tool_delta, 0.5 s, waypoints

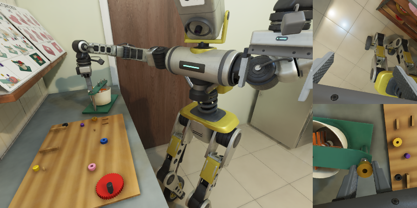R -369 281 801, 0 100 -1, 32 -1 -95, 27. L 257 132 339, 0 100 0, -67 0 74, 110. Base. Camera 441, -1 44 90, 100 3 0

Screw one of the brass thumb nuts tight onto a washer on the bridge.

R501500513500500500474
